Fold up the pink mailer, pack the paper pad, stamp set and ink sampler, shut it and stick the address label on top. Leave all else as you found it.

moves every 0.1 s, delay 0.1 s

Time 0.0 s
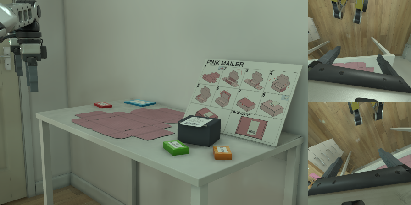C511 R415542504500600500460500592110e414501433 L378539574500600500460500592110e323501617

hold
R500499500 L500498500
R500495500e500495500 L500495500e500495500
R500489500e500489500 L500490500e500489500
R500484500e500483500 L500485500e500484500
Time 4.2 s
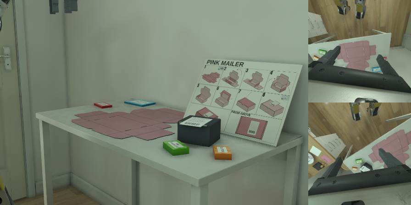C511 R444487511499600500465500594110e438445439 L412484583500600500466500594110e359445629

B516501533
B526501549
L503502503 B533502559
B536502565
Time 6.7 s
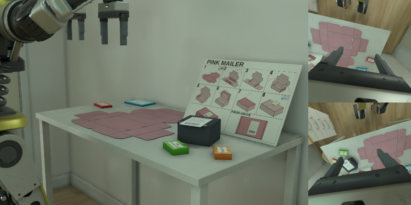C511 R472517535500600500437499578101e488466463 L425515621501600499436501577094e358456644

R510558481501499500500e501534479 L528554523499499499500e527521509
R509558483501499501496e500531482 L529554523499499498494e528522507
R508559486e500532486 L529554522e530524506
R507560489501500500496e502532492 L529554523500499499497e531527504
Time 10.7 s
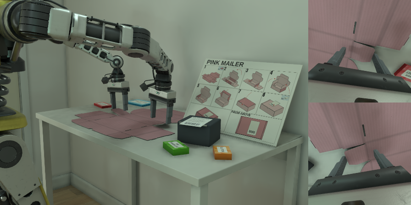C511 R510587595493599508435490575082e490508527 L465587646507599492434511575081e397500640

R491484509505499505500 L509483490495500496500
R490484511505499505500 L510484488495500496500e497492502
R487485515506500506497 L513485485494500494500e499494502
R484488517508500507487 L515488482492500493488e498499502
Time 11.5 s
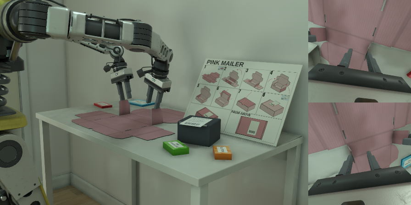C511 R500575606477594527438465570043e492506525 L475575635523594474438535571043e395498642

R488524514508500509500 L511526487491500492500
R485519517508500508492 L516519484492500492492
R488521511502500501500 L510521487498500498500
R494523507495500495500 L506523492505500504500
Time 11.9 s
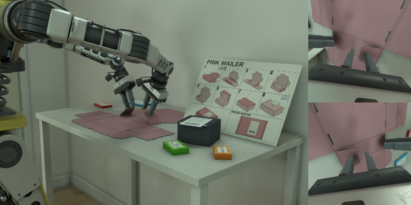C511 R496584611469588535442453566032e489513527 L479584630531589465441547566032e396507640

R497519504493500493500 L503519497508500507500
R499510501493500493510 L501510499507500506510
R502492498 L499494502504500504500
R506481494497501498525 L493483507503500503525
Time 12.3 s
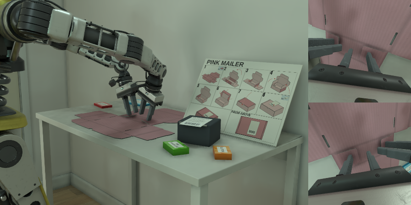C511 R494589612477594526438465570041e484515534 L480589628523594474438535571042e402508635

R510471487495500495500 L488471512505500504500
R513471477491500492513 L478471516508500508513
R514483465490500492500 L467483517509500509500e487469512
R511497455492500493500 L457497515509500508500
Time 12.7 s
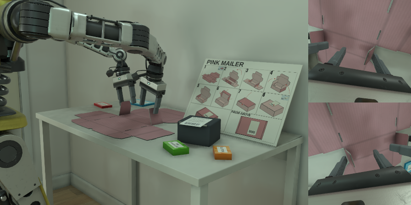C511 R499578605485597517436477573080e489506529 L473579634515597483436523573080e399499639

R509505451494500495500 L452505514506500506500
R508508451496500496500 L452508513504500504500
R508509452497500497500 L452509514503500503500e464499517
R509510452497500498500 L453510513502500503500e463503515
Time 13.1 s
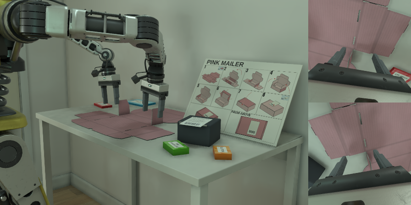C511 R503581581493599509434489575080e498500510 L450581641507599492434511575080e384490648

R508514454497500498500e507496469 L455514512502500503500e463510514
R507518458497500498500e504499474 L459517511503500502500
R505518469497500499500 L469518509502500502500
R503517479498500499500 L480517505501500502500
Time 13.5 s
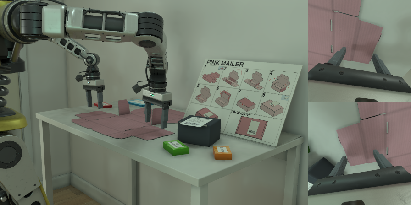C511 R506587565496600505434493575080e499500499 L434587646505600495434507575080e373493652

R502511490 L491511502e493510501
L497504501e495507501
hold
L501499500
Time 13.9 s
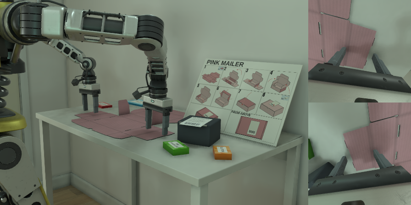C511 R506591561497600504434495575080e500502496 L431591647503600496434505575080e369496653

hold
hold
R498508501 L501508498
R497514503 L502514496
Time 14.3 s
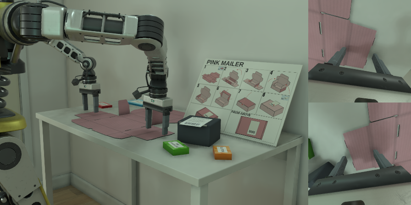C511 R506591561497600504434495575080e500502496 L431591646503600496434505575080e369496652

R494512506 L505511493
R493504508 L508504492
R493502508 L508504491
L505503494
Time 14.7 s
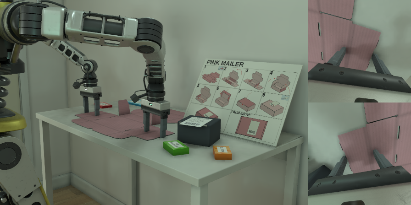C511 R504594563498600503434496575080e499504499 L433594644502600497433503575081e373497652

R497499503 L503501496498501498500
R497496503502499502500 L503498496
R498492503503499503500 L503494496497501497500
R497489504504500503500 L503490496496500497500
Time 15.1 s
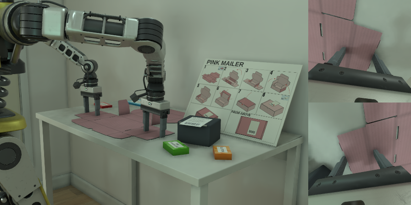C511 R504593563497600503434495575080e499504499 L433593644503600497434504575081e372497652

R496487504504500503500 L504487495496500497500
R495486505504499503500 L505486495496500496500
R494485507504499504500 L506485494496501496500
R493485508504500504500 L508484492496501496500
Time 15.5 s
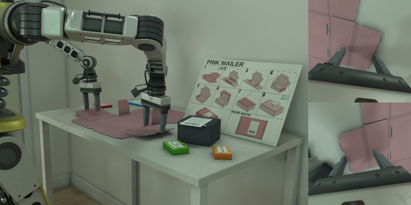C511 R504588564494600507434490575081e500502496 L433588644506600493434510574081e369496653

R491484510505500504500 L510483490495500495500
R490484511506500505500 L511484489494500494500
R487485514507499506500 L513485486493501493500
R484487517508499508500 L516487482492501492500
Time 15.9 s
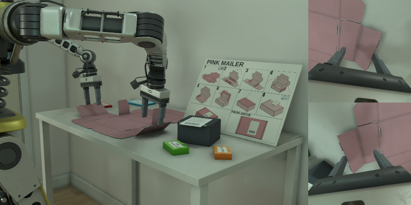C511 R501580567488598514435482574081e500499493 L436580641512598487435518573081e365493653

R481491521510499509500 L520491479490501491500
R480496522510500510500 L521496477489501491500
R481503521509499509500 L520503478490501491500e503508500
R484509518507499508500 L517510481491501492500
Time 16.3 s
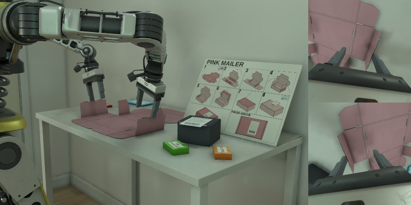C511 R495575574480595524438469571079e500500493 L442574634520595477437531571080e365494653

R488512514506500506500 L513514486493500494500
R493513508505500504500e499508500 L507515492495500496500
R500504500502500501500e500499498 L501503500499500498500
R509497489497500497500 L491496510503500502500
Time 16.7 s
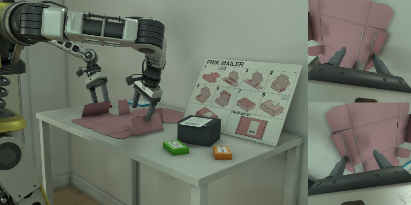C511 R491578578474592529439461569080e500503494 L446578629526592471439539569080e367496653

R516501481494500495500 L483501518505501505500
R521507478494500494500 L480508524507501506500
R522513476493500493500 L478513524508500507500
R520514477492500493500 L479514522508500507500
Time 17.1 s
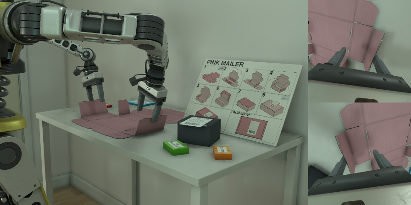C511 R498579570481596522437471572080e500501492 L439580637519596479437528572080e364495653

R514511481493500494500 L482511516506500506500
R505507482495500495500 L482507507505500504500
R487505476496500496500 L474504488505500504500
R469504469495500496500 L466504472505500504500
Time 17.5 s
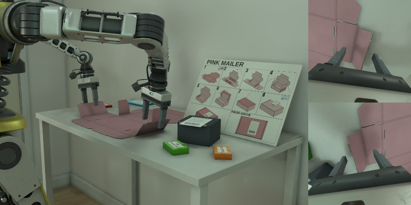C511 R502584561489599513435483574080e500501490 L430584642511599488435517574080e362495653

R459503467496500496500e499492480 L464503462504500504500e481501502
R457504472496500497500 L468504460503500504500
R462505490496500497500 L486505464503500503500
R469507508496500497500 L506507469503500503500
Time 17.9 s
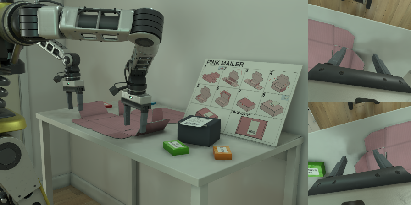C511 R485585549494600506434491575080e499498482 L416585627506600494434509575080e355494654

R477510520 L518510475
R483511523 L521511481
R490509517 L515509488
R495507509 L509507494500500500500
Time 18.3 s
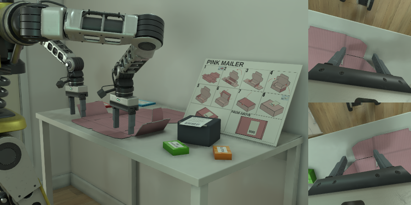C511 R475589557497600504434495575080e500501494 L423589617504600496434505575080e368497653

R498503504
R499501501
L500500500
hold
R500501500 L500501499
R499508500 L501507499
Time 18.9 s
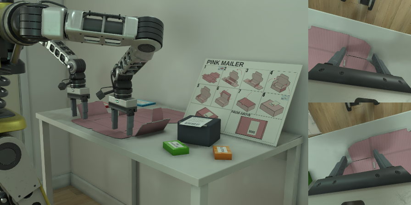C511 R475591559496600504434495575080e499503497 L425591616504600496434505575080e371499652

R497513502 L502513497
R494510505 L504511494
R492504508 L507504492
hold
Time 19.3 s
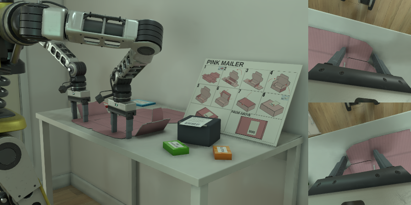C511 R473594560497600503434496575080e499505500 L425594615502600497434504575081e374501651

hold
R498499503502500502500 L503500497
R498496503 L503497497497500498500
R497492503503500502500 L503493496497500497500
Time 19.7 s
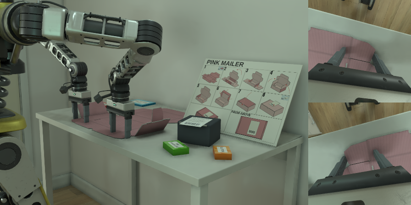C511 R473594561497600503434496575080e499505500 L426594614502600497434503575081e375501651

R496488503504500503500 L503490496497501497500
R496486504504500503500 L504487496496501497500
R496486505504500504500 L505485495496500496500
R495484507504499504500 L506484494496500496500
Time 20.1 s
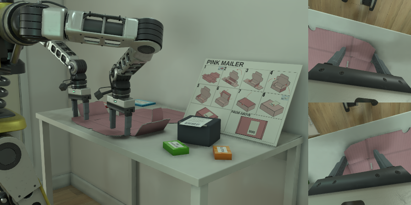C511 R473590561495600506435493575081e499503497 L426590613504600494434507575081e372499652

R493483508505499504500 L507483492495500496500
R491483509505500504500 L509483490495500495500
R490484511506500505500 L510484488494500494500e496493501
R487485514507500506500 L513485485493501494500
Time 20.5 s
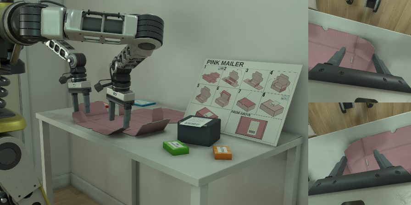C511 R471583563491599510435487575080e500501495 L428583612509599490434513574081e369497652

R485488517508500508488e500498500 L516487482491501493488
R483492518509499509500 L517492481490501491500
R482499520511499510471 L518500480488500489473
R484510517511500510500 L516511483488500490500
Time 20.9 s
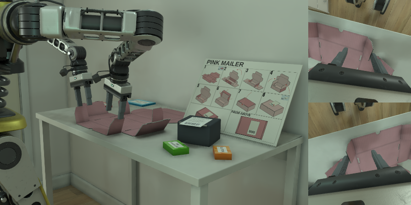C511 R466576568484597519436475573069e500499495 L433575606517597482436525573069e369494653

R487516514510500510497 L513518485489500491497
R488522514509500509500 L512525486491500492500
R486518517509500507492 L515519484492500492492
R489521511502500501500 L511521488498500498500
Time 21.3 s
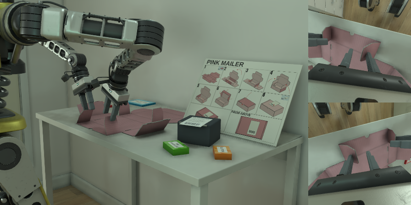C511 R459582576470589533441455567032e499508495 L440582598529590466441544567032e369504652

R494523506495500495500 L506522493505500504500
R497519503493500493500 L503518497508500507500
R499510501493500494506 L500510500507500507506
R504492496494500494500 L496493504507500505500
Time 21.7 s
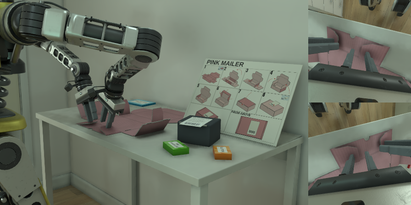C511 R457590579475593528439463570032e498510504 L442590595524593472439537570032e378506649

R509480490496501491494 L491481511509499503500
R518483481499502482500 L483483521518498499494
R525495473500502474496 L476495528526498497490
R525501475501503475500e502492495 L477501526525498497500e499493500
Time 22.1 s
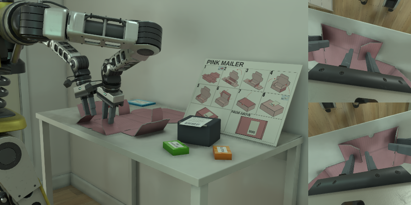C511 R462584573496597524434479572028e499504501 L437584602523597493437521575038e377500650

R519501482501502480472 L484501521520498497462
R511501491501501489500 L492500512511499498500
R503501497500500496500
hold
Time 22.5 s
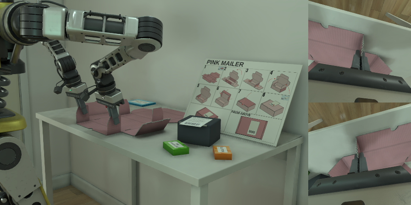C511 R469584566519595525433494574002e499503501 L431584609527595516435505576002e377499650

hold
hold
R503501501495499504500 L501501501496501506500
R505501503490499510500 L503500503491501511500
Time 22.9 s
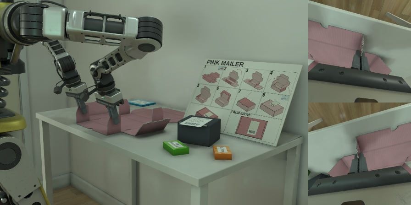C511 R469584566517596522433495574002e499502501 L431585609524596514435505576002e377499650

R507499505486499514500 L505498506487501516500
R507498505483500517500 L506498507484501518500
R508499506482500519500 L506498508483500520500
R508500506482499519500 L506499508483500520500
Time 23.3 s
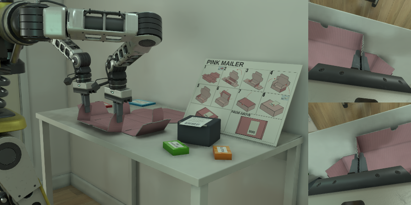C511 R471583568497600504435495576002e499499504 L434584611504600496434506575002e379495650

R507501505484499518500 L506500507484501518500
R506502505487499515524 L505501506487501514524
R503502503493499509500 L503501503493501508500
L502501501498500503500
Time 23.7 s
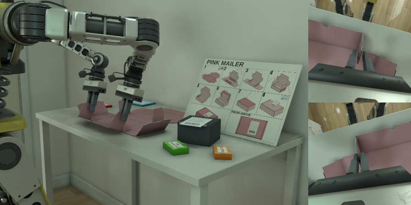C511 R474583570473595483436495576022e497503512 L436583613480595475433505574026e385499648

R499500501
R499497501 L500498500
R500486501 L500486500
R500473502500501500497 L500473500500499500504
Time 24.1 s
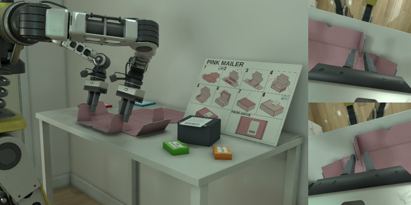C511 R474582570472594483435495576026e497504513 L436583613479594475433505574026e386500647

R500469507500507501500 L500467497501495499500
R502473513499515503494 L500469494502489498508
R503485520499523505500 L501480490504481496500e488483504
R503496525499527505495 L501493486506475495509e490487503
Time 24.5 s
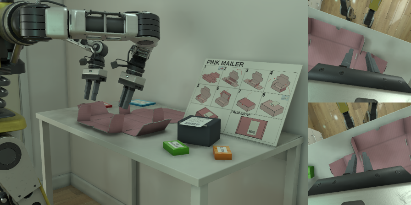C511 R475570576465593489453493588018e497499513 L436569611487596475422505562038e381491649

R503501527499529506500 L501499485506472495500e492490502
R503502528500530506496 L501500485506471495509e494489501
R503505527500530506500 L501500486506471495500e497491500
R503507526499530505500 L500499486506471495508
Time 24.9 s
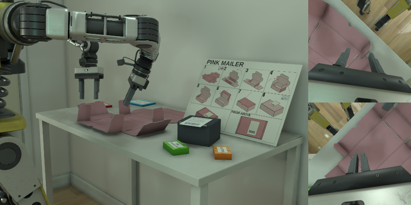C511 R476571586457590503490492599009e496501515 L437569605502598481405507530056e378488650

R502513525499530505500 L500499487506471494500
R501518524500530506500e498510502 L500499487506471494509
R501521523500530506500 L500499487506471495500
R501522522500530505491 L499501487507471495507
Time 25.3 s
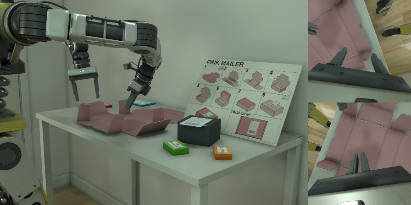C511 R477578598455586525540495592009e495507517 L436568599517598496403516484073e381484648

R501523521499529505500 L499506488507471495500
R502523520499527505500 L500515491506472495500
R501523515500521504500 L501530496505475495500
R501522509500513502500 L501542501504480496500
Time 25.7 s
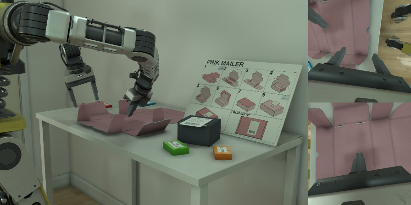C511 R477588606461583540572500570000e493513519 L436575595523597513418526450080e391491644

R501520504 L501543502503485497500
R500517501500501500500 L502535504502489498500e511526491
R499514499 L508520509501494498500
R498517497 L514506513500498499500
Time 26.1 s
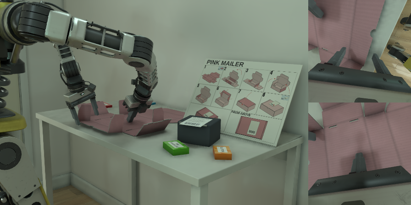C511 R478592607463582543575500566000e492516520 L437589596523595520428530438080e396501642

L513497514499499502500
L509491510497501504500
L510488509496507505500
R497518497 L511487508494514507500
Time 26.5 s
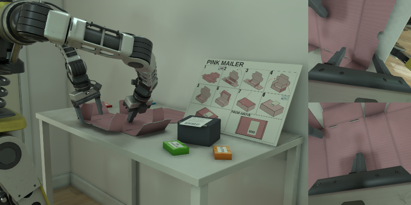C511 R478592607463582544576499565000e492516519 L441587600519597517426526438081e395500642

L513488509493518509500
L514489509493520511500
L515491509494520511500
L515496509495519510500
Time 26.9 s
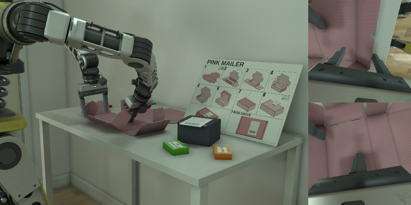C511 R478592608464582544576498565000e492516519 L445582602504600502408505460081e395494642

L514506509497517507500
L512516508498515506500
L509523507499512504500
R495517495 L506526506500508502500
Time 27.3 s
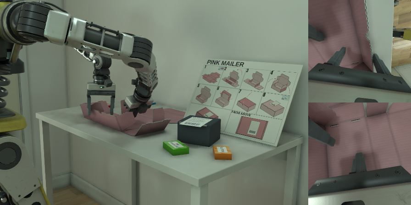C511 R478592608464582544576498565000e492516519 L449586604494600498403494479081e398496640

R496516496497499500500 L504524504
R496514496 L503520503500502500500
R497512497 L501519501
R497510497 L499521501
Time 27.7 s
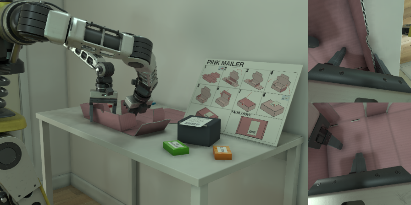C511 R478592608464582544576498565000e492516520 L450593605494600500402494483079e401502638

L499522501
hold
hold
hold
